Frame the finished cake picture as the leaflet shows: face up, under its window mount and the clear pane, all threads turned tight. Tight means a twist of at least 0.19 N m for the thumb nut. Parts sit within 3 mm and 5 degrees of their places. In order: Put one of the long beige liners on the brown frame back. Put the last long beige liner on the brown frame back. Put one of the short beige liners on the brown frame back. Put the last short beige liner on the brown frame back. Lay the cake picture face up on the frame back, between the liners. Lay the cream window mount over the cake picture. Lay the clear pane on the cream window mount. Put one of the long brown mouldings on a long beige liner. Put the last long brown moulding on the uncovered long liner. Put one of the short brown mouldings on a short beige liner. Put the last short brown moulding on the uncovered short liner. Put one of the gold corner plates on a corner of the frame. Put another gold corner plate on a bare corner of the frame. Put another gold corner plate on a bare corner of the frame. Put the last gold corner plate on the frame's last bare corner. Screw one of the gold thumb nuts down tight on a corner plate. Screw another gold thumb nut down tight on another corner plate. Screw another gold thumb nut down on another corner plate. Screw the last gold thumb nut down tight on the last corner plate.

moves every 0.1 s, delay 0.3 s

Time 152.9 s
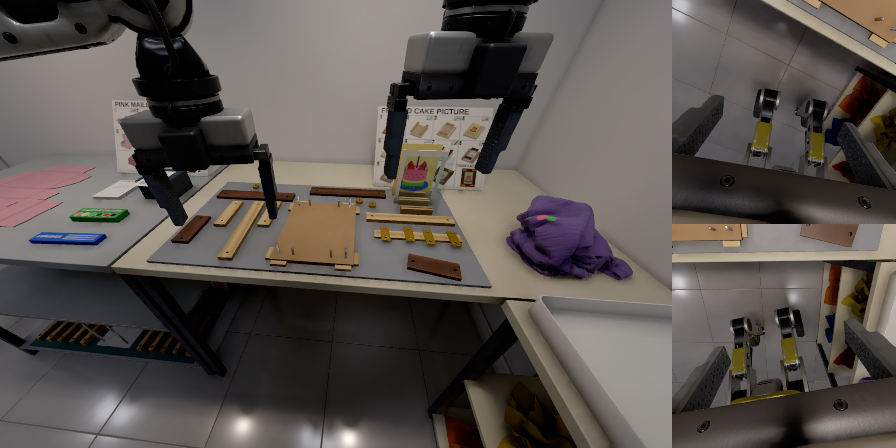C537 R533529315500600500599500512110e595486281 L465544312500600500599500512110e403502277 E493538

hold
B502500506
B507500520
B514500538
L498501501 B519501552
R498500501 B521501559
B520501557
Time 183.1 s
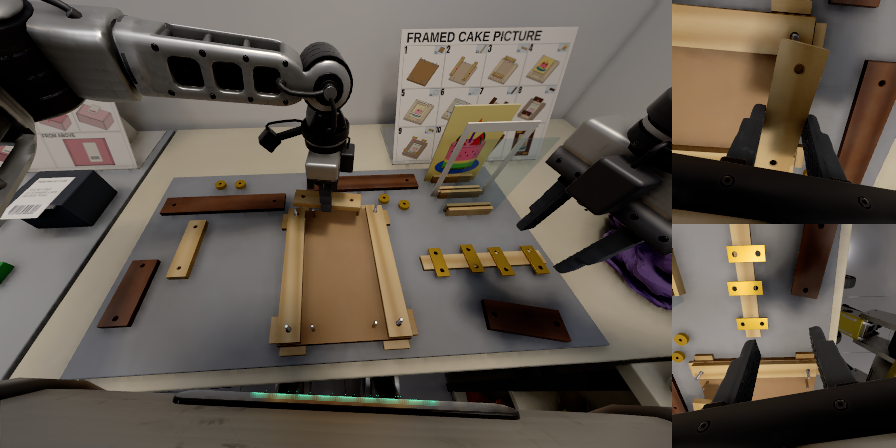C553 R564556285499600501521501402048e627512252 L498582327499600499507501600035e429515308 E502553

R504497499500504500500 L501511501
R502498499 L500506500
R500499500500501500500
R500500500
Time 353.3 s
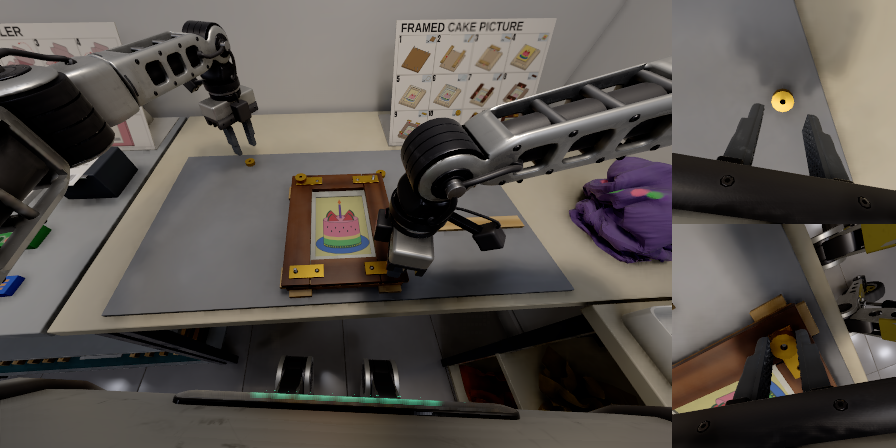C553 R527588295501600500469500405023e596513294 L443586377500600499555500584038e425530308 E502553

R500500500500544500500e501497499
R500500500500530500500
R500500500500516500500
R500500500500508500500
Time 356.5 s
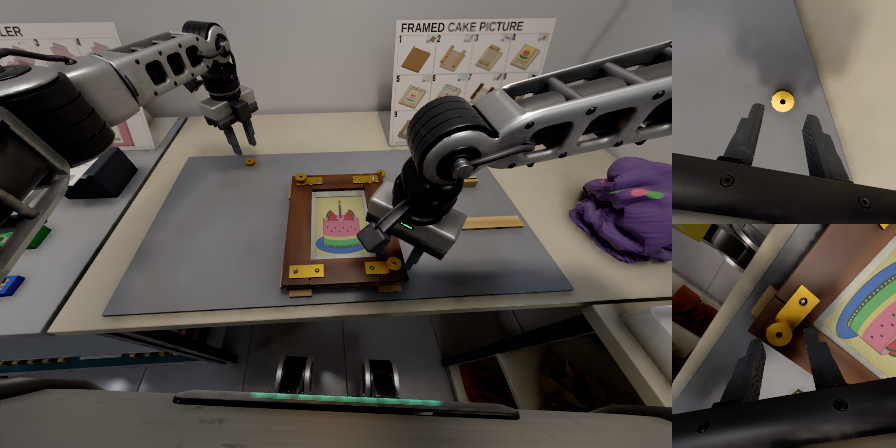C553 R527583298499600500417500556040e597510293 L443586378500600499555500584038e425530308 E502553

R504500554501484500500
R505500554501484500500
R504500554501484500500
R504501555501485500500
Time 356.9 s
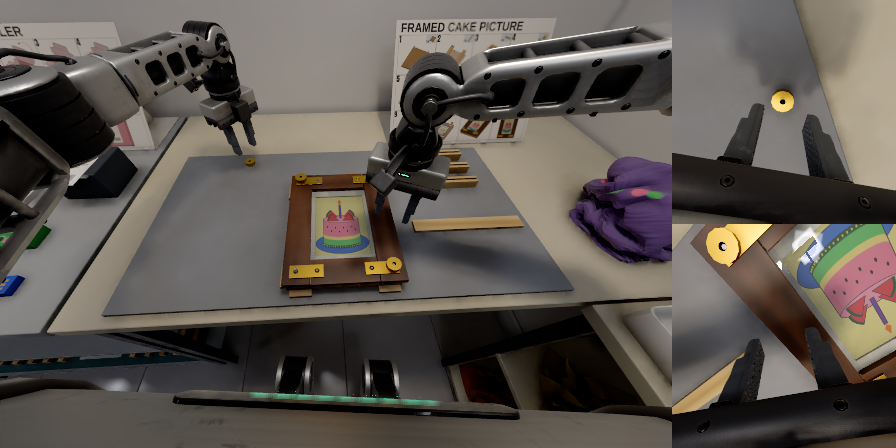C553 R529582321500600499407500537041e594512295 L443586377500600499555500584038e425530308 E502553

R504500555501485499500
R504500553501484499500
R503501549501485500500
R502507532501491500500
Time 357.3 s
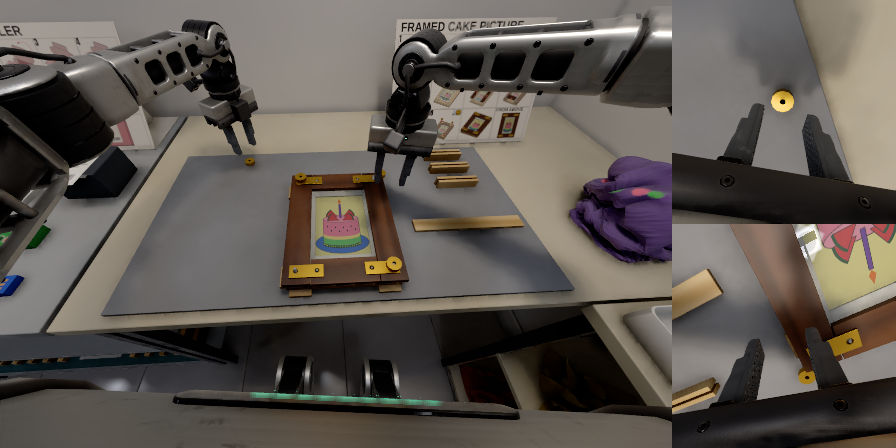C553 R531582344500600499401500514041e586516300 L443586377500600499555500584038e425529308 E502553

R500511514
R500509504502499500500
R500505502
hold
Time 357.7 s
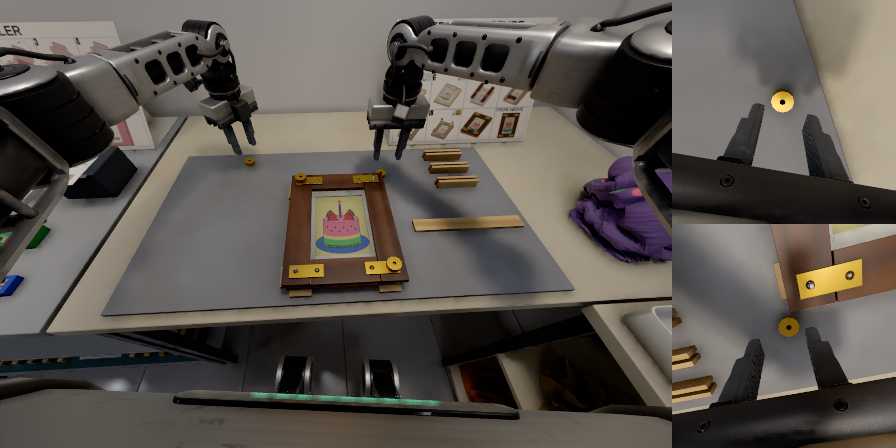C553 R532583363500600499400500495041e573521305 L443586377500600499555500584038e425529308 E502553

R500501500
hold
hold
R499505500499499500500
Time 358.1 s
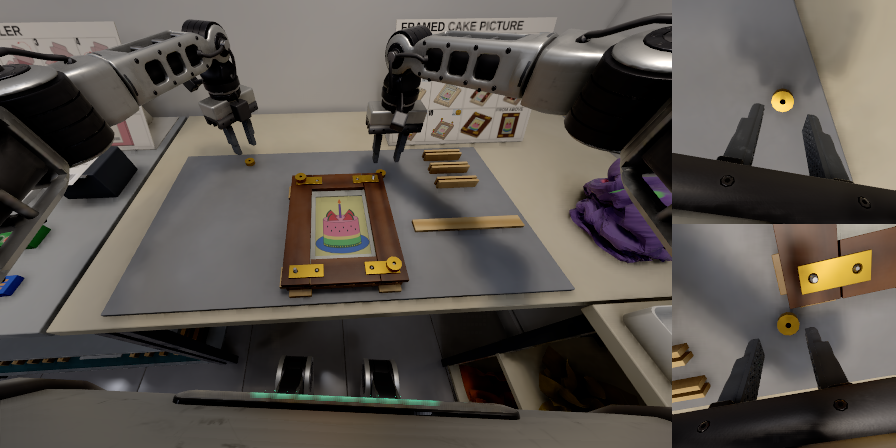C553 R532586365500600500400500494041e572522305 L443586377500600499555500584038e425529308 E502553

R497512500
R497519500
R497523500500499500500
R498520500
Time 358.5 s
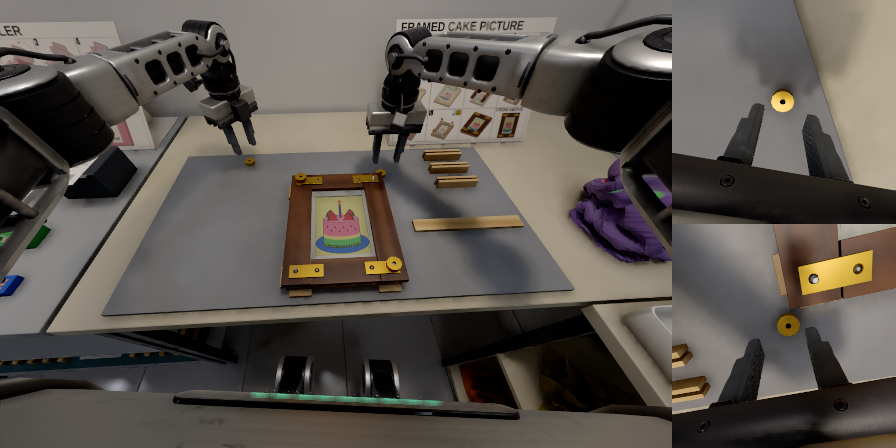C553 R532587365500600500400500493041e572523305 L443586377500600499555500584038e425529308 E502553

R499515500
R501508501
R501503500
hold
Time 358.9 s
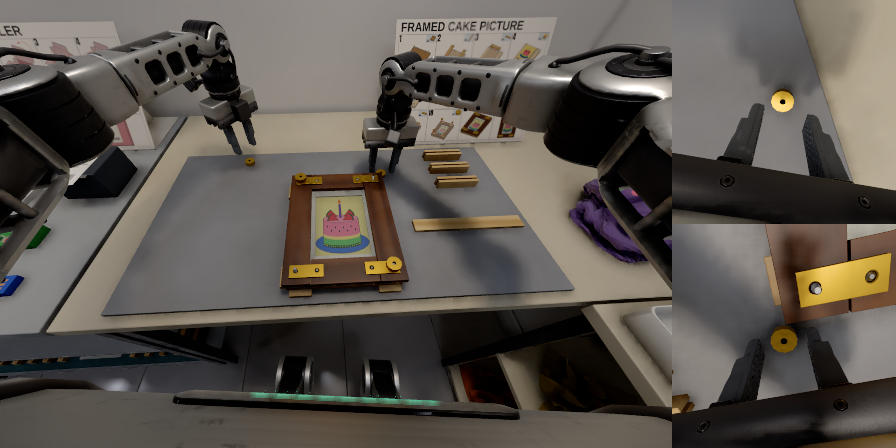C553 R531595364500600499400500492041e570527305 L443586377500600499555500584038e425529308 E502553

R500499500500500500460
hold
hold
hold
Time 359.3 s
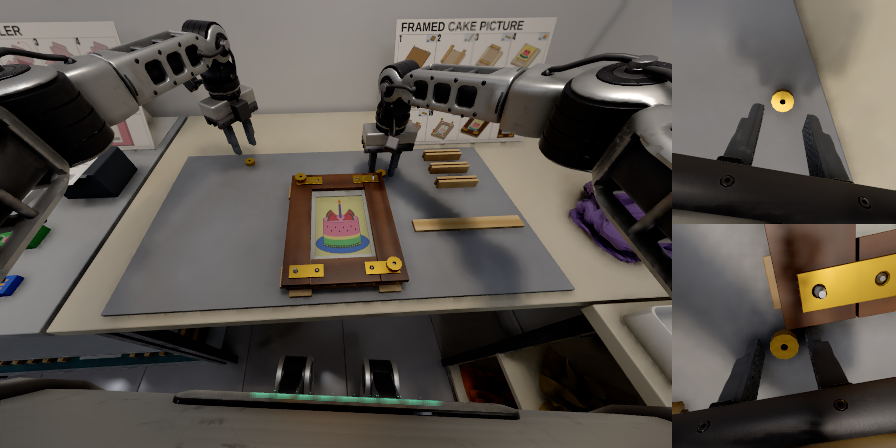C553 R531597365500600500400500492041e570528305 L443586377500600499555500584038e425529308 E502553

hold
hold
R500499500
R500493500
R500483500
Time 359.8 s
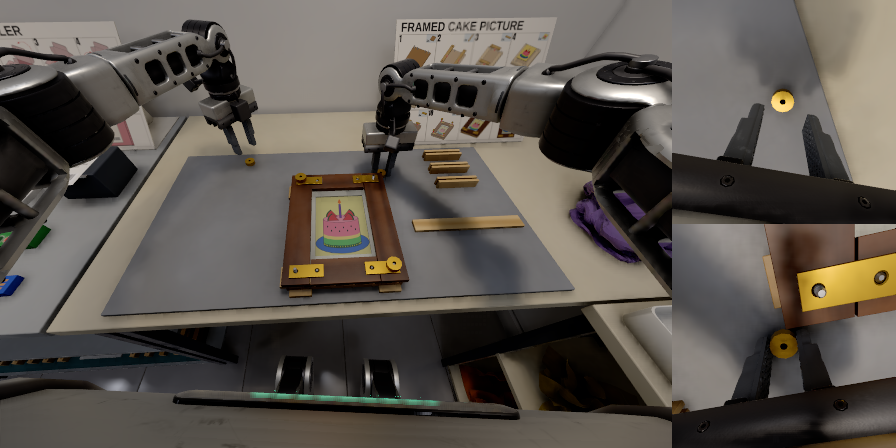C553 R531597365500600499400500492025e570528305 L443586377500600499555500584038e425529308 E502553

R499468499
R498458497500499500500
R497468495500493500500
R497484494500487500500
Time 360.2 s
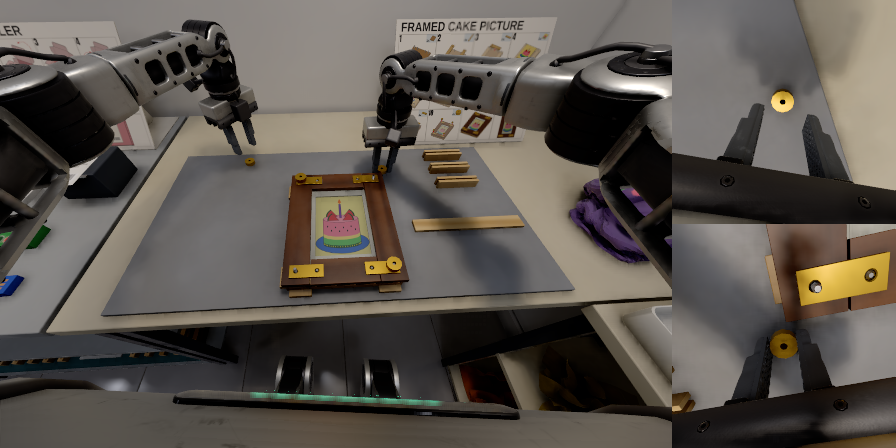C553 R531592364500600499400500492025e570526305 L443586377500600499555500584038e425529308 E502553

R498495496499484500500
R498497497500482500500
R498498497500481500500
R498498498500482500500
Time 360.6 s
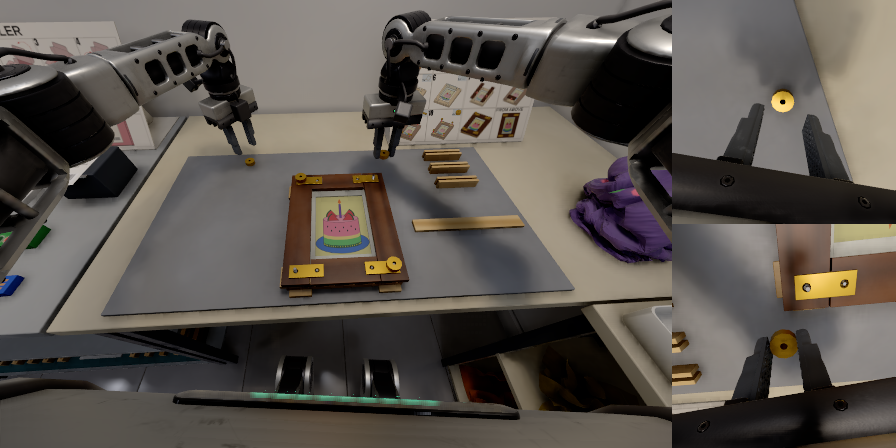C553 R530581363500600500402500482025e572520305 L443586377500600499555500584038e425529308 E502553

R498498497500482500500
R498499496500482500500
R498499497500482500500
R498499497500481500500
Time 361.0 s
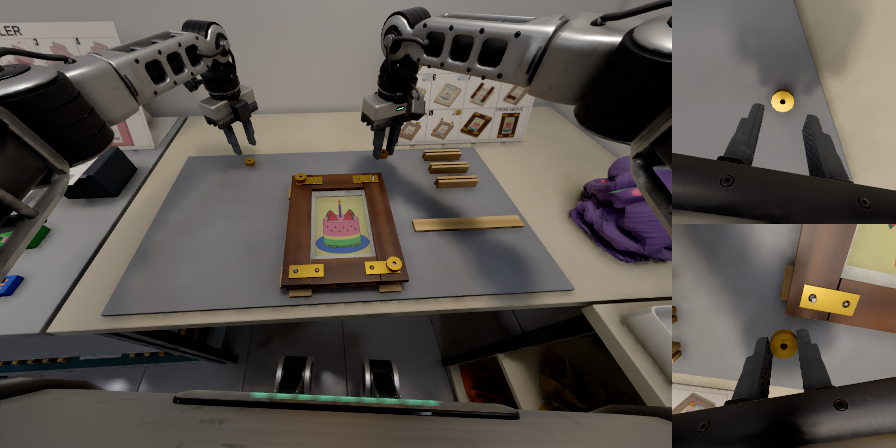C553 R529580361500600500412500453025e573519305 L443586377500600499555500584038e425529308 E502553

R498499496500481500500
R498499496500482500500
R497500496500482500500
R497500496500482500500e500496500
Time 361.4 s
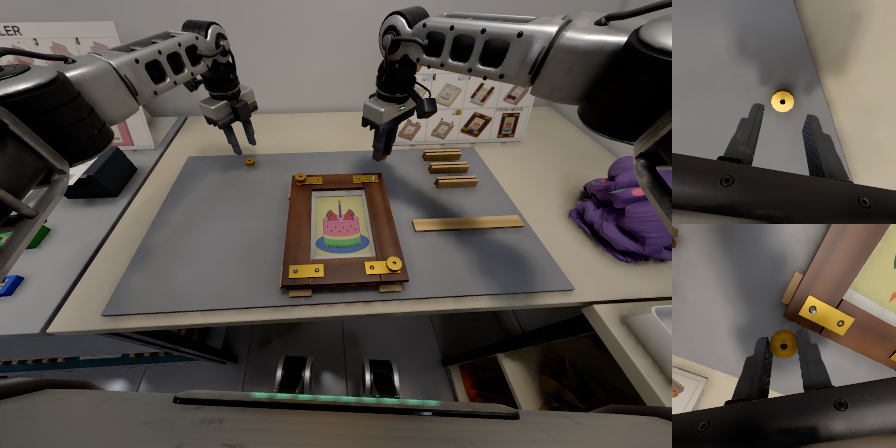C553 R528579360500600500428500430025e574519304 L443586377500600499555500584038e425529308 E502553

R498500496500482500500
R498499496500482500500
R498500495499482500500
R497501495499482500500
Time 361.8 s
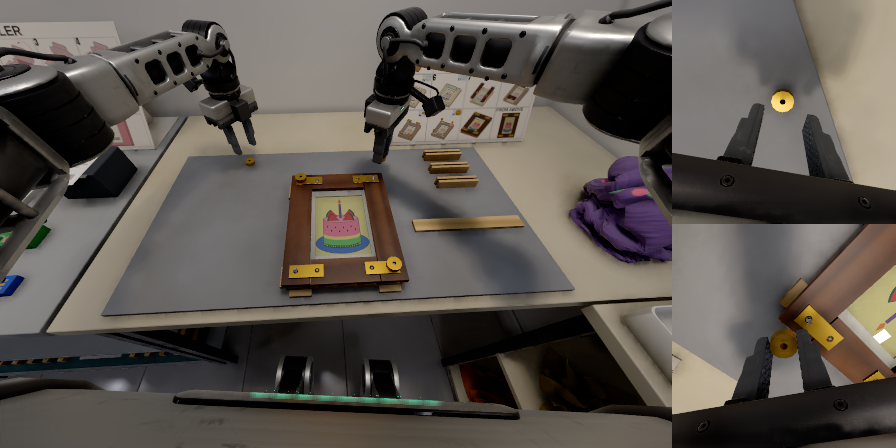C553 R527579358500600500450500413025e574519304 L443586377500600499555500584038e425529308 E502553

R497501495500482500500
R498500496500482500500
R498499496500481501500
R497500496500481500500
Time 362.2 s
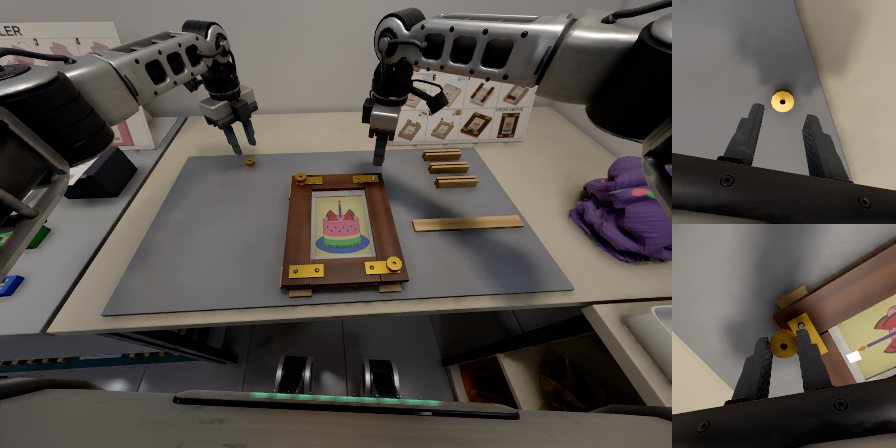C553 R526579356501600499476499403025e575519304 L443586377500600499555500584038e425529308 E502553

R497500496500482500500
R497500495500482500500
R498500496500483500500
R498500497500485500500
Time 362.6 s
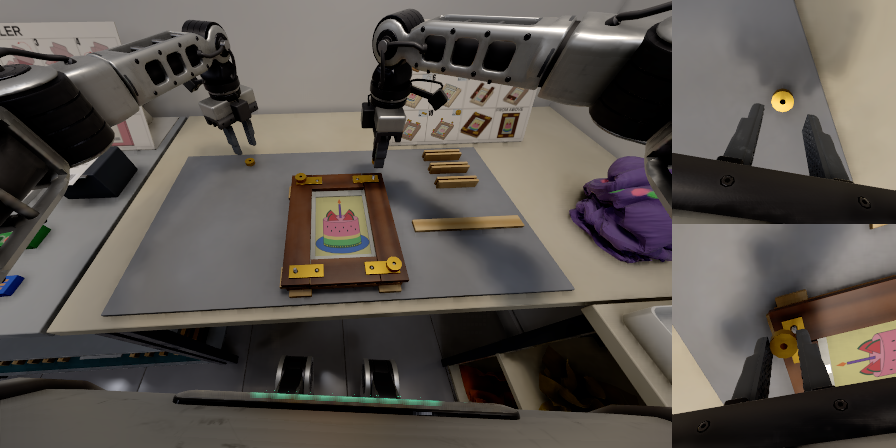C553 R525579355500600500500500400025e576519304 L443586377500600499555500584038e425529308 E502553

R498500497499489500500
R499500498500493500500
R500499499500496500500
R500499499500497500500
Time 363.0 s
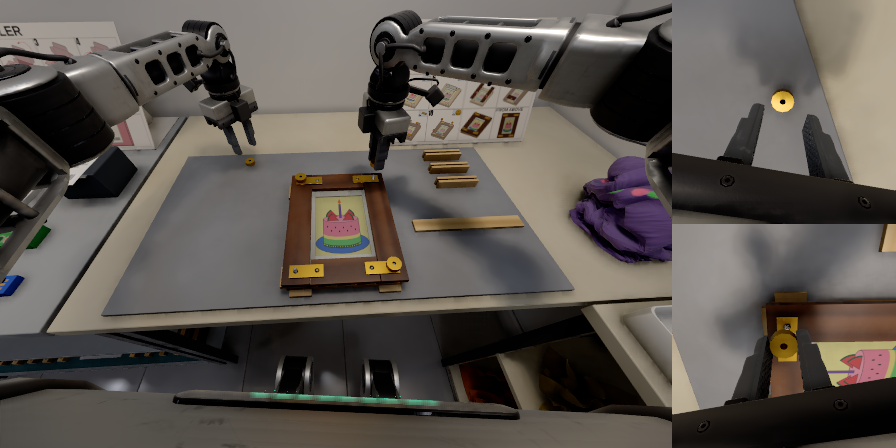C553 R524579353500600500528500404025e576519304 L443586377500600499555500584038e425529308 E502553

hold
R500500500
hold
hold
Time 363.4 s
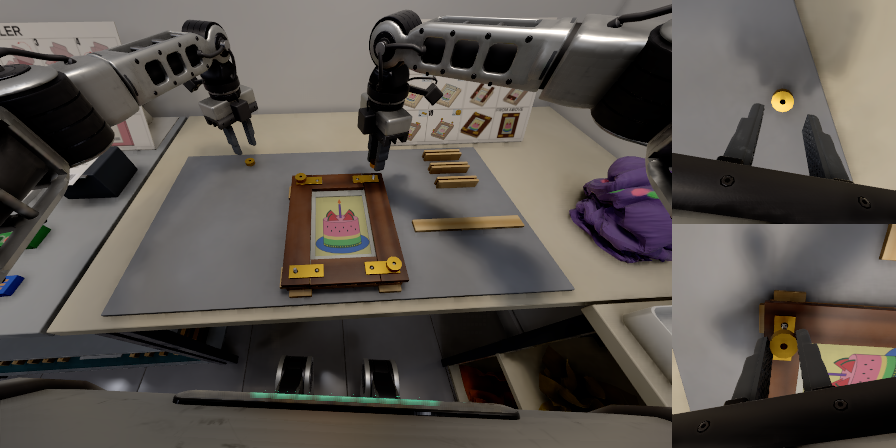C553 R524579352500600499534499406025e576519304 L443586377500600499555500584038e425529308 E502553

R500504500
R500509500
R500513500500501500500
R500514500
R501511500
R500508500
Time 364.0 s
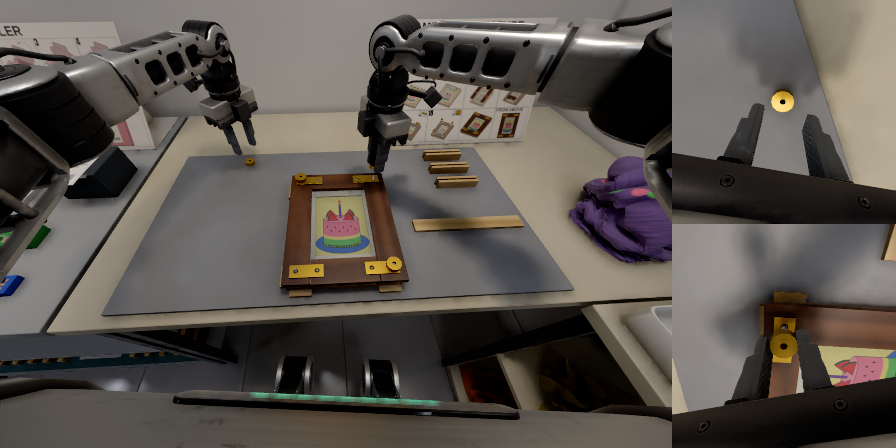C553 R524581352500600499534499406025e576520304 L443586377500600499555500584038e425529308 E502553

R500506500
R500507500
hold
hold
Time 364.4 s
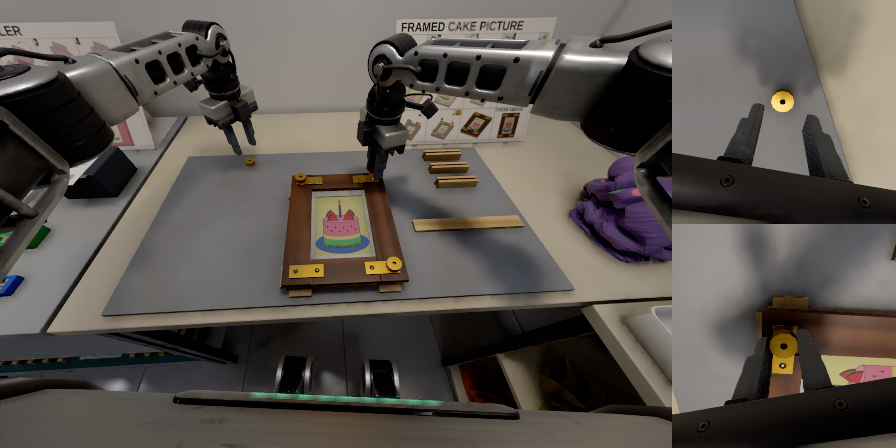C553 R524586352500600499533499406025e576522304 L443586377500600499555500584038e425529308 E502553

hold
R500502500500522500500 L500506500501499500500
R500502500500544500500 L499512500
R500502500500552500500 L499520500500499500500
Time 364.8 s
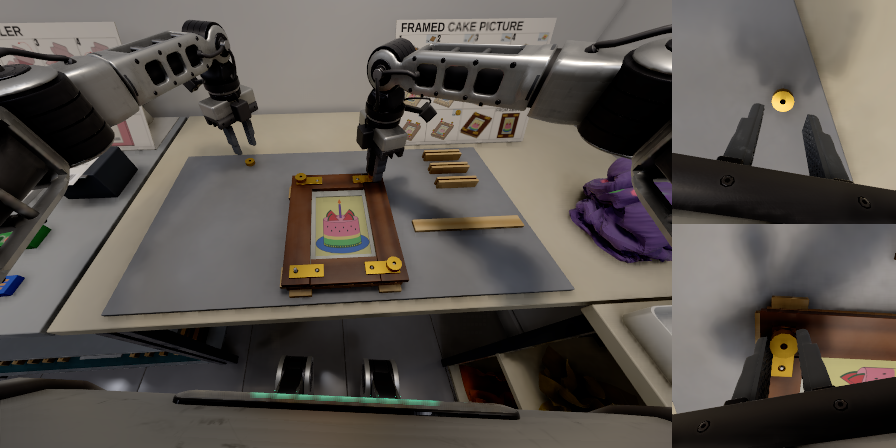C553 R524587352500600499533499406025e576523304 L443586378500600499555500584038e425529308 E502553

R500502500500553501500 L500523499
R500502500500554501500e502496499 L500521500500499501500
R500502500500550500500 L499515500
R500502500500531500500 L500508500
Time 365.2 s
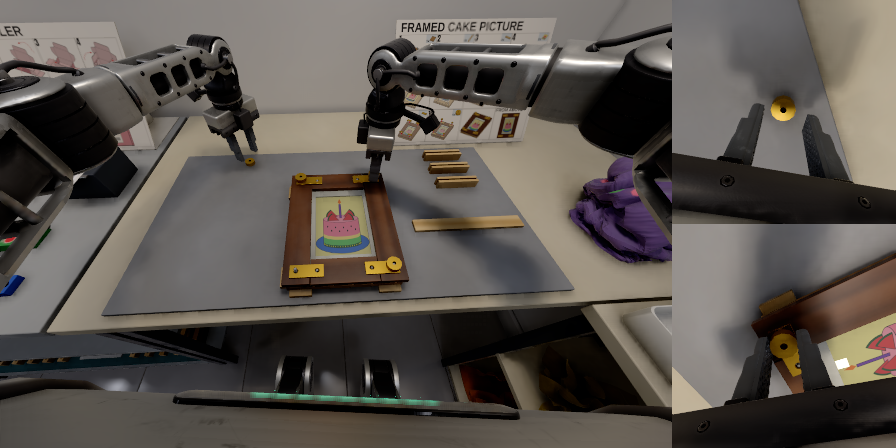C553 R524587352500600499473499404025e576523304 L443592377500600500553500585038e424532308 E502553

R500502500500512500500
hold
L500500501500500500462
hold
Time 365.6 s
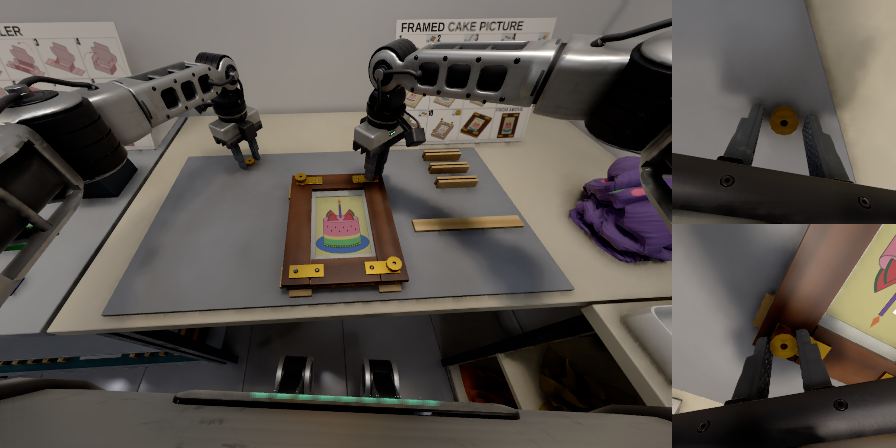C553 R524587352499600500425499433025e577521304 L443597377499600500553500585038e425535308 E502553

hold
hold
R500502500500504500500 L500499500
R500502500500522500500 L500492500
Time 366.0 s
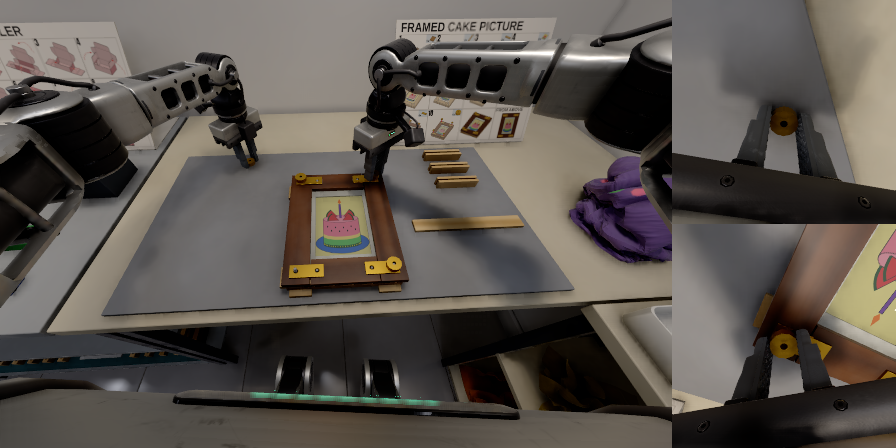C553 R524587352499600500425499434025e577521304 L443597377499600500553500585025e425535308 E502553

R500502500499541500500 L500482500
R500502500499551500500 L502467497
R500502500500553500500 L504458493500499499500
R500502500500553500500 L509466483500493499500
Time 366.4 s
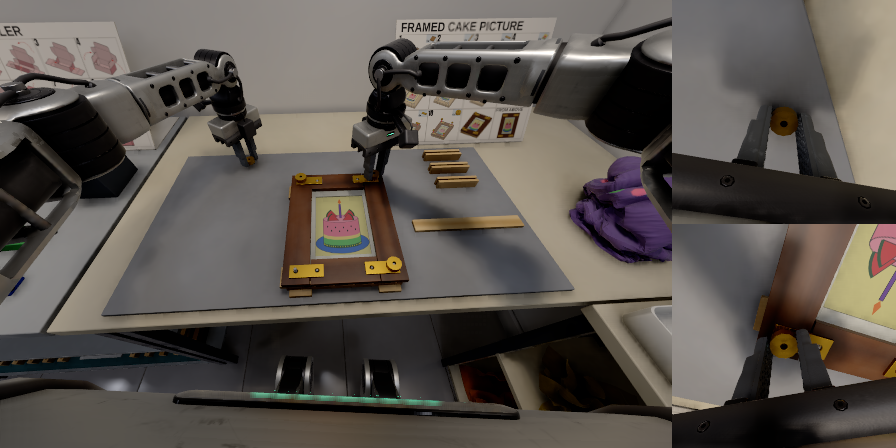C553 R524587352499600500412499452025e577521304 L443595377499600500553500585025e425534308 E502553

R500502500500554501500 L513481472500486500500
R500502500500554501500e500496500 L517493464499483500500
R500502500500553500500 L520498460499481500500
R499502500500553500500 L521501458499481500500
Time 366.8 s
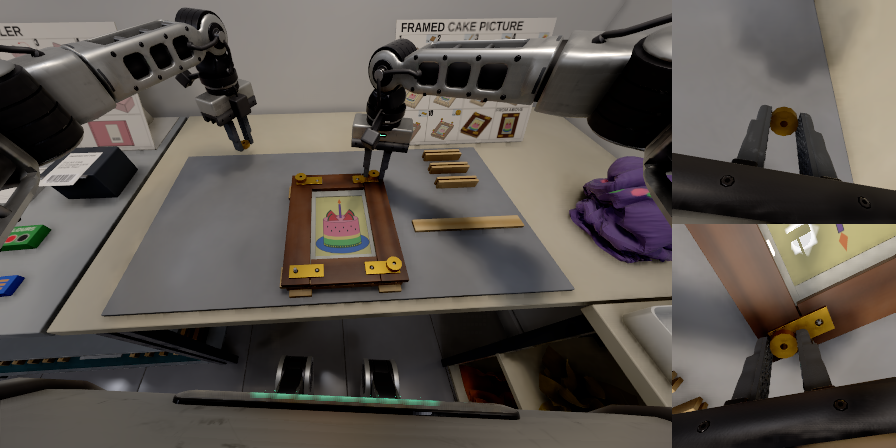C553 R524587352499600500404499528025e576521304 L446581372500600501546499589025e418528306 E502553

R499502500500553501500 L522501458499481499500
R499502500500553501500 L522501458499481499500
R500502500500550500510 L521501458500481499500
R500502500500532500500 L521501458500481500500e491499494
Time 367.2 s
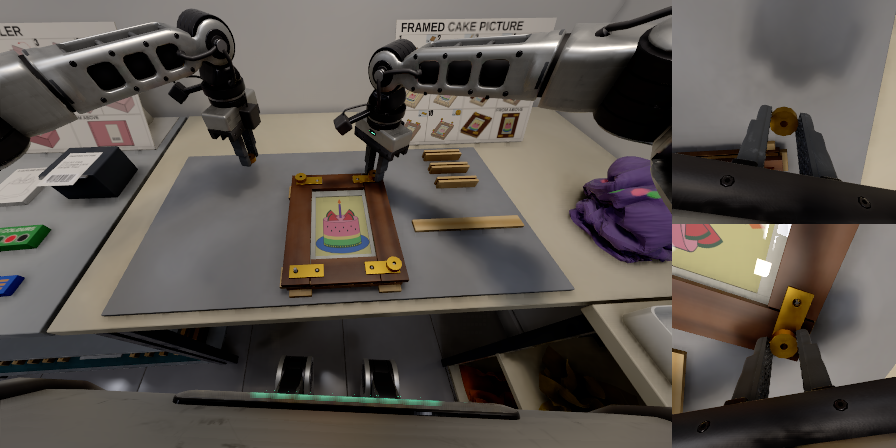C553 R524587352500600501452499588025e576519304 L454579355499600501521499598025e408527301 E502553

R499502500500509500500 L522501458499481500500e495497497
R499500500500481500500 L522501457499481500500
R500499500500459500500 L521501458499481499500
R501500500500450500500 L521501458499481499500
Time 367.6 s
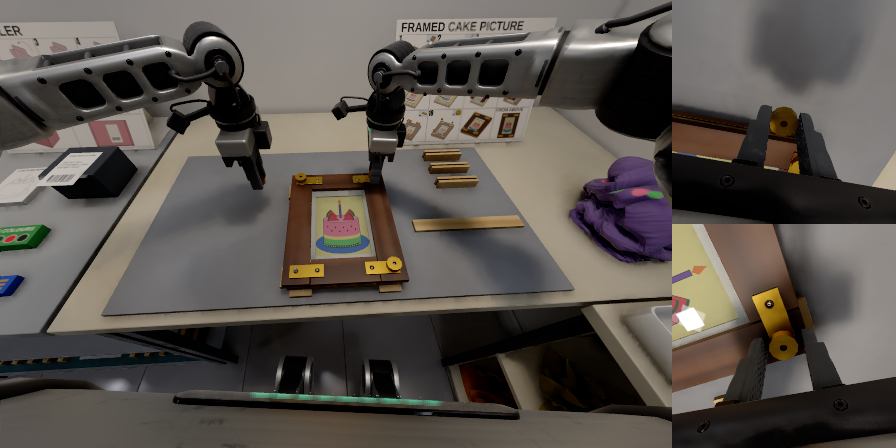C553 R524588352500600501507499600035e576518304 L463580336499600501492499600025e403527297 E502553

R500500500500449500500e502501499 L522500458499481500500
R500501500500448500500 L522500458500481500500
R500500500500448500500 L521500458500481500500
R500500500500448500500 L520500459499482499500
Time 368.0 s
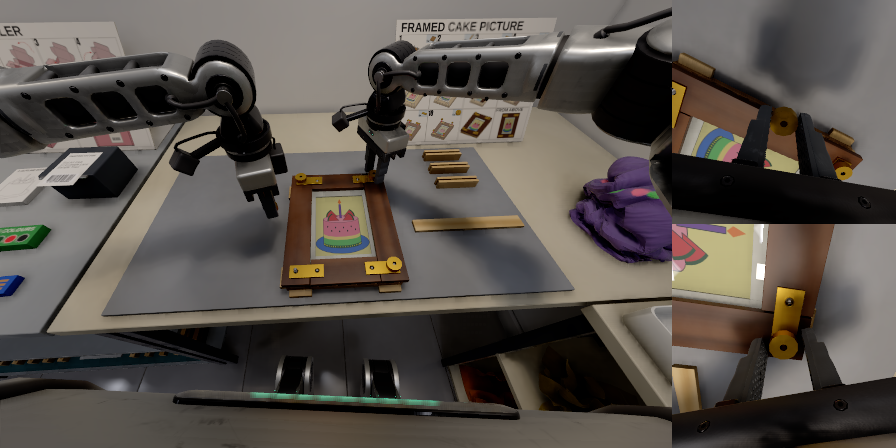C553 R524588352500600501451499587035e576519304 L472580318500600501465499594025e402527297 E502553

R500500500500449500500 L518500463499483499500
R500501500500449500500 L514501473500487500500
R500501500501448500500 L509501483500492500500
R500500500501448500500 L504500491499496500500
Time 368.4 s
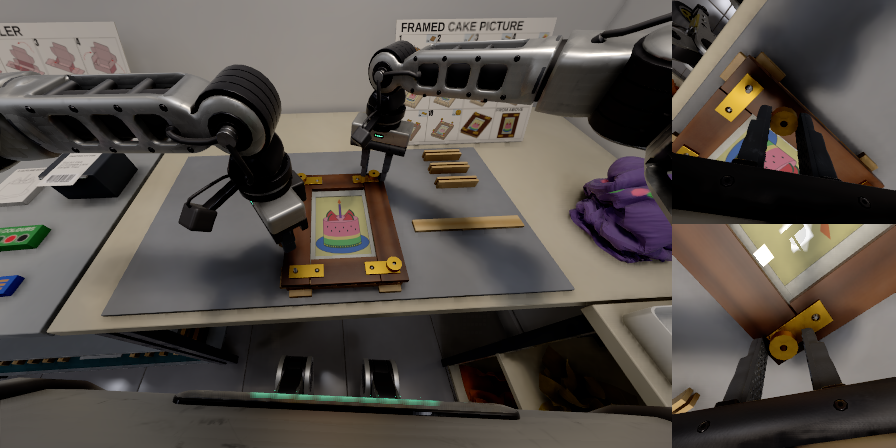C553 R524588352499600500404499527035e576520304 L481580300500600500441500581025e408528301 E502553

R500500500500452500500 L502500495499498500500
R500500500500470500500 L501500498500499500500
R500500500500489500500
hold
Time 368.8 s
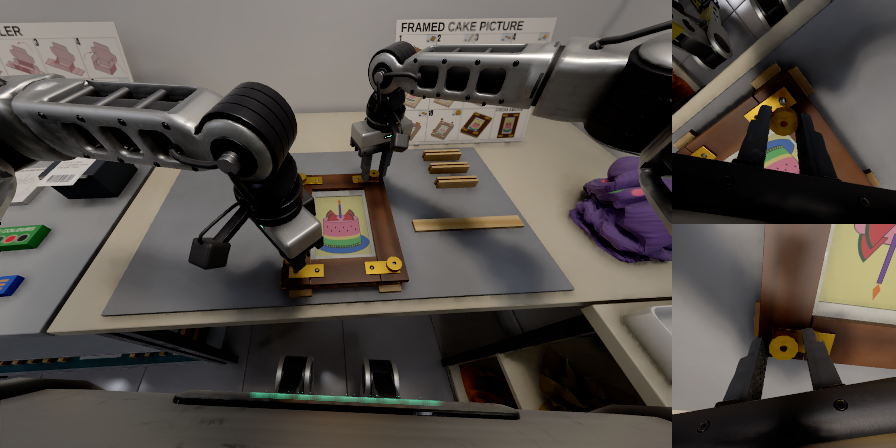C553 R524588352499600500412499453035e577522304 L484580293500600500432500574025e413528303 E502553

hold
R500500500500479500500 L500506501
R500500500500458500500 L499512500e499504499
R499500500500450500500 L499514499e499505499
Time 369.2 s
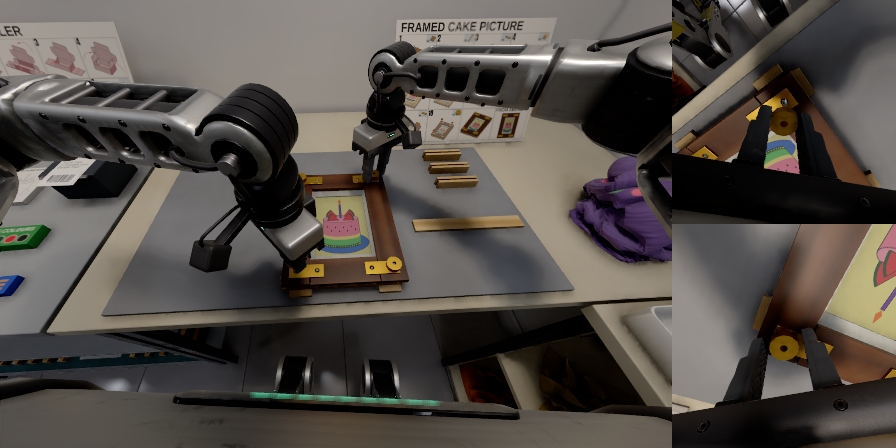C553 R524588352499600500422499438035e577522304 L484580293500600500432500573025e413528304 E502553

R499500500500449500500 L499513499e499506499
R500500500500448500500 L500511500e499505500
R500499500500452500500 L500508501
R500499500500470500500
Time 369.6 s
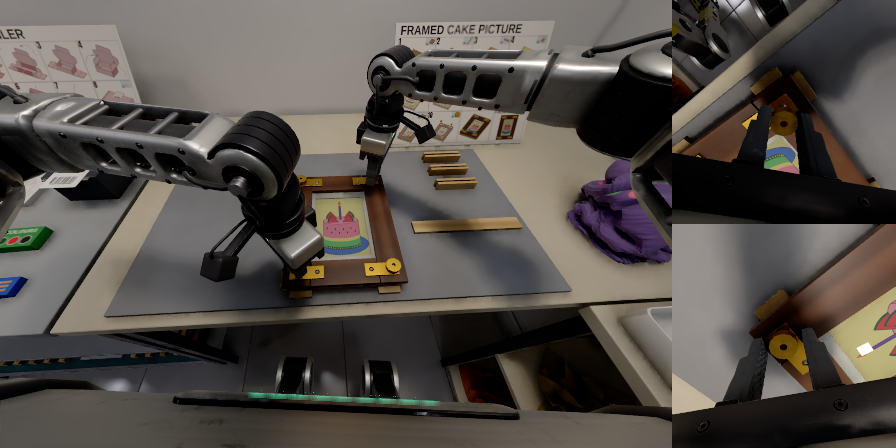C553 R524589352500600499470499405035e577524304 L484586293500600500432500573025e413531303 E502553

R500499501500489500500
hold
hold
R500501499500479500500 L500501501501522500500
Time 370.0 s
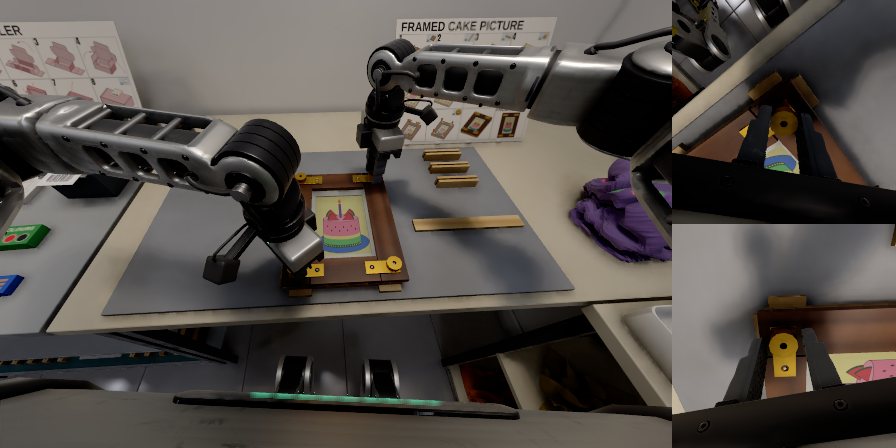C553 R524587352500600499525499403035e576524304 L484587293500600500432500573025e413531303 E502553

R500501499500457500500e500498500 L500501501501544500500
R500500500500449500500 L501501501501552500500
R500500500500448500500 L501501501500552500500
R501501500500448500500 L501501501500552500500
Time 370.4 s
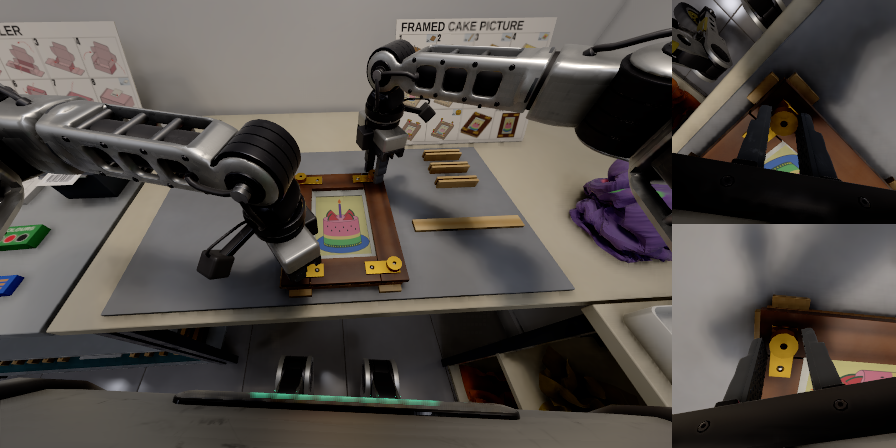C553 R524588352500600499545499411035e576524304 L484587292500600500449500586025e413531303 E502553

R501501500500449500500 L501501501501552499500
R500501500500449500500 L501501501500552499500
R500500500500452500465 L501501501500553500500
R500500501500470500500 L501501501501553500500
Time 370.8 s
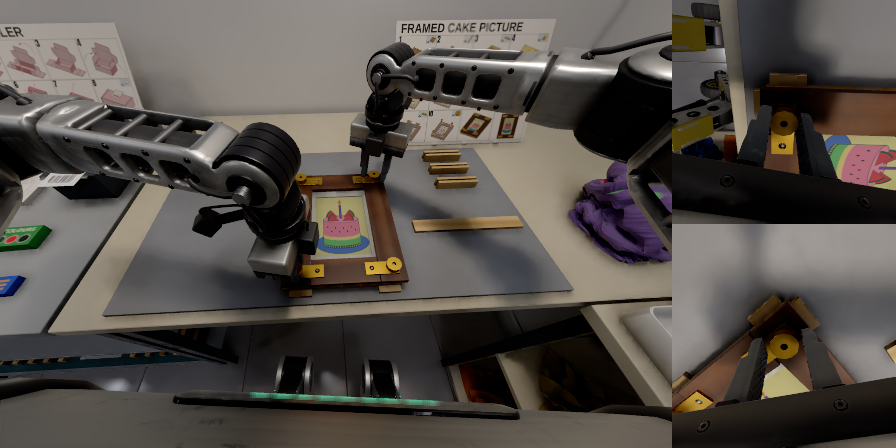C553 R524588352500600500595499468035e577525304 L484588293500600500525500597025e413530303 E502553

R499500501500493500500 L501501501500552500500
R499500501501522500500 L501501501500552500500e501494501
R499500500501545500500e500498500 L501501501500552500500
R500500500500555500500 L501501501500552500500
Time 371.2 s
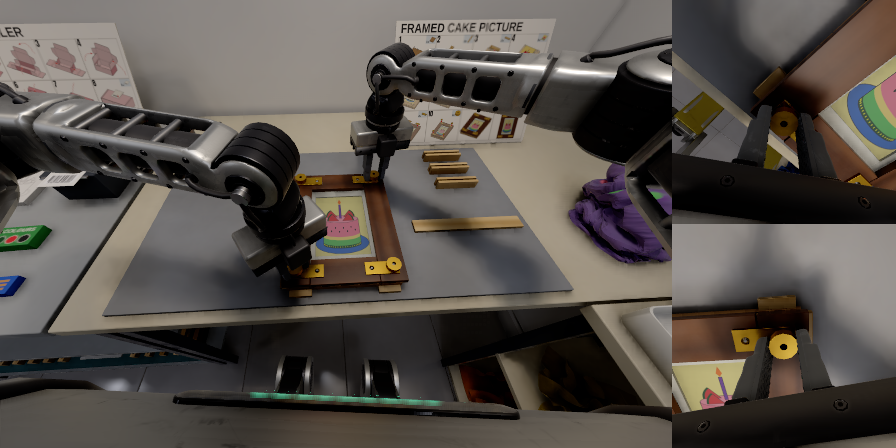C553 R524588352501600500598499522024e577525304 L484588293500600500586500551025e413530303 E502553

R500500500500556501500 L501501500500552500500
R500500500500556501500 L501501500500553500500
R500500500500556500500 L501501500500553500500
R500500500500556500500e499495500 L501500500500552500500
